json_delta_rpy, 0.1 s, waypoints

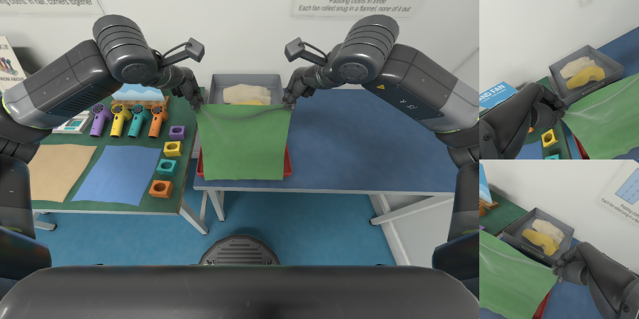R 473 -139 1052, 0 21 -98, 100 -1 0, 0, tips 18 50 124, 24 56 127, 5 35 117, -10 42 56, -22 42 51. L 473 122 1052, 0 -21 -98, -100 0 0, 0, tips 17 -49 122, 26 -53 126, 5 -36 118, -10 -43 56, -22 -42 51. Base. Head 0 55. Camera 83 0 1372, 54 0 -84, 0 -100 0

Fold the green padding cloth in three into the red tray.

{"right": {"position": {"x": 22.9, "y": -0.1, "z": -16.3}, "rotation": {"roll": 0.1, "pitch": 0.0, "yaw": 0.0}, "thumb": {"thumb_x": 2.9, "thumb_y": 36.7, "thumb_z": -22.4}, "index": {"index_x": -6.1, "index_y": -24.4, "index_z": -11.1}, "middle": {"middle_x": -0.1, "middle_y": -2.3, "middle_z": -2.2}, "ring": {"ring_x": -0.1, "ring_y": -0.1, "ring_z": -0.2}, "little": {"little_x": 0.8, "little_y": -0.9, "little_z": 0.6}}, "left": {"position": {"x": 23.6, "y": 0.1, "z": -16.3}, "rotation": {"roll": 0.0, "pitch": 0.2, "yaw": -0.3}, "thumb": {"thumb_x": 3.8, "thumb_y": -31.4, "thumb_z": -19.4}, "index": {"index_x": -8.3, "index_y": 22.5, "index_z": -10.6}, "middle": {"middle_x": -0.6, "middle_y": 5.5, "middle_z": -3.4}, "ring": {"ring_x": 0.1, "ring_y": 0.4, "ring_z": 0.0}, "little": {"little_x": 0.9, "little_y": 1.2, "little_z": 0.3}}, "base": {"forward": 0.0, "left": 0.7, "turn_left": 0.0}, "head": {"pan": 0.0, "tilt": -0.2}}
